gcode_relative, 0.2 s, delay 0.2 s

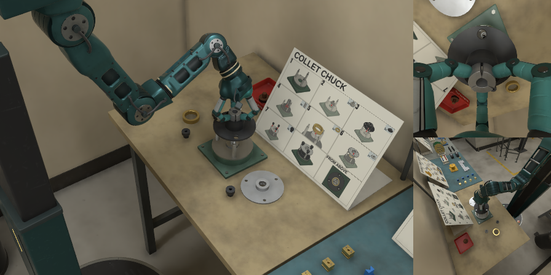R 502 -64 1003, 0 0 -100, -45 89 0, 32, tips 0 -25 136, 21 12 136, -20 12 136. Base. Camera -266 -998 2101, 41 58 -70, 81 -59 -1

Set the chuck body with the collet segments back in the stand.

G91 G1 X0.0 Y0.0 Z0.0 A0.0 B0.0 C0.0 S17.6
